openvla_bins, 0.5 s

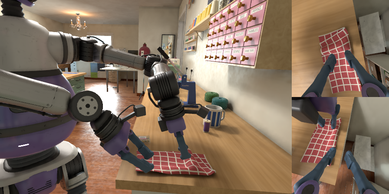R 2 165 432, 67 68 30, -4 43 -90, 26. L 114 160 498, 31 91 27, -4 30 -95, 26. Camera 1196, 3 -97 -25

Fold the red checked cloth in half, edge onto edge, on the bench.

128 128 128 128 128 128 67 125 149 167 119 128 127 66
